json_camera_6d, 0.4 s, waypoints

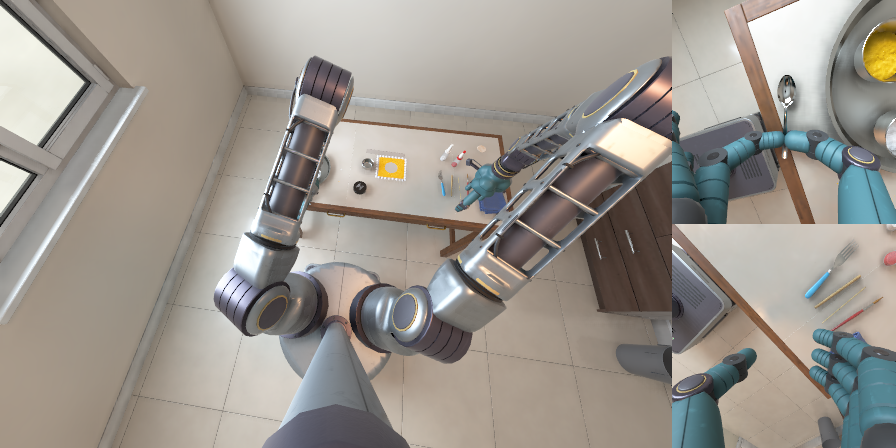R 622 -116 1053, 0 36 93, 74 -63 24, 96, tips 0 -63 232, 37 60 234, 0 61 235, -37 60 235. L -177 -127 1244, -19 34 92, 44 -81 39, 0, tips 0 16 208, 37 -164 206, 0 -10 211, -37 -164 206. Camera 1870, 0 -36 -93
{"right": {"position": [0.622, -0.116, 1.053], "rotation": [-0.669, -0.692, 0.270, 0.743, -0.626, 0.237], "gripper": 0.096, "thumb": [0.000, -0.063, 0.232], "index": [0.037, 0.060, 0.234], "middle": [0.000, 0.061, 0.235], "ring": [-0.037, 0.060, 0.235]}, "left": {"position": [-0.177, -0.127, 1.244], "rotation": [-0.876, -0.483, -0.005, 0.443, -0.808, 0.388], "gripper": 0.000, "thumb": [0.000, 0.016, 0.208], "index": [0.037, -0.164, 0.206], "middle": [0.000, -0.010, 0.211], "ring": [-0.037, -0.164, 0.206]}}

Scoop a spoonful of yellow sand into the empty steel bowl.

{"right": {"position": [0.622, -0.116, 1.052], "rotation": [-0.675, -0.686, 0.270, 0.738, -0.630, 0.243], "gripper": 0.096, "thumb": [0.000, -0.062, 0.232], "index": [0.037, 0.059, 0.234], "middle": [0.000, 0.061, 0.235], "ring": [-0.037, 0.061, 0.234]}, "left": {"position": [-0.178, -0.127, 1.245], "rotation": [-0.870, -0.493, -0.005, 0.452, -0.802, 0.390], "gripper": 0.000, "thumb": [0.000, 0.013, 0.206], "index": [0.037, -0.156, 0.213], "middle": [0.000, -0.006, 0.208], "ring": [-0.037, -0.156, 0.214]}}
